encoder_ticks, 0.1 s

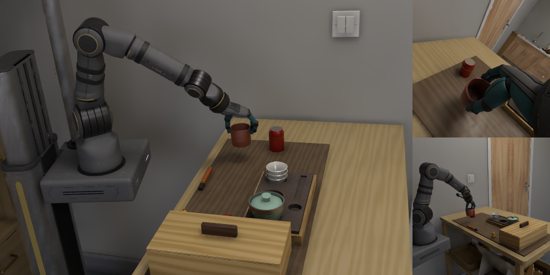R joints 59 10 56 120 28 20 -24, 498 33 115, 0 31 -95, 100 0 0, 53, tips 12 6 105, 18 71 105, 3 72 105. Torso joints 515. Base. Camera 576 -1406 767, -12 90 -42, 99 9 -8
2723,2167,2686,3408,2365,2281,1779,53,12,6,105,18,71,105,3,72,105,515,0,0,2048

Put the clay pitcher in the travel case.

2721,2190,2602,3343,2309,2311,1833,39,14,27,103,17,58,104,3,65,104,515,0,0,2048
